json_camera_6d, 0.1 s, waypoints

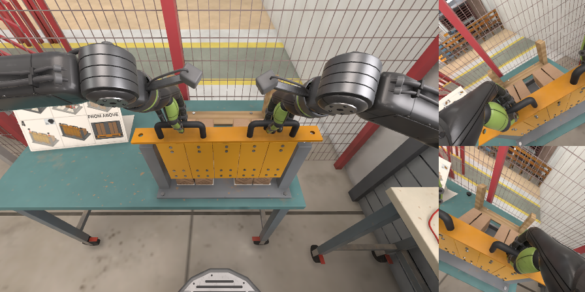R 123 -42 471, -17 63 76, 1 -77 64, 0, tips 15 47 122, 21 55 124, 4 48 125, -12 51 120, -27 62 108. L -92 -50 465, 18 63 76, -2 77 -64, 7, tips 15 -37 124, 20 -60 125, 4 -58 125, -12 -59 121, -29 -60 109. Base. Head 0 50. Camera 681, 0 -64 -77
{"right": {"position": [0.123, -0.042, 0.471], "rotation": [-0.985, -0.120, -0.127, 0.011, -0.770, 0.638], "gripper": 0.000, "thumb": [0.015, 0.047, 0.122], "index": [0.021, 0.055, 0.124], "middle": [0.004, 0.048, 0.125], "ring": [-0.012, 0.051, 0.120], "little": [-0.027, 0.062, 0.108]}, "left": {"position": [-0.092, -0.050, 0.465], "rotation": [0.984, -0.101, -0.147, -0.017, 0.770, -0.638], "gripper": 0.007, "thumb": [0.015, -0.037, 0.124], "index": [0.020, -0.060, 0.125], "middle": [0.004, -0.058, 0.125], "ring": [-0.012, -0.059, 0.121], "little": [-0.029, -0.060, 0.109]}, "base": [0.000, 0.000, 0.000], "head": [0.000, 0.872]}

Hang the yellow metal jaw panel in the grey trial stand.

{"right": {"position": [0.122, -0.043, 0.494], "rotation": [-0.987, -0.109, -0.117, 0.009, -0.768, 0.640], "gripper": 0.000, "thumb": [0.020, 0.072, 0.108], "index": [0.020, 0.040, 0.117], "middle": [0.005, 0.041, 0.121], "ring": [-0.012, 0.049, 0.120], "little": [-0.027, 0.059, 0.108]}, "left": {"position": [-0.092, -0.052, 0.488], "rotation": [0.985, -0.111, -0.135, 0.000, 0.771, -0.637], "gripper": 0.000, "thumb": [0.019, -0.068, 0.108], "index": [0.020, -0.043, 0.118], "middle": [0.004, -0.051, 0.121], "ring": [-0.012, -0.054, 0.119], "little": [-0.027, -0.058, 0.109]}, "base": [0.000, 0.000, 0.000], "head": [0.009, 0.868]}
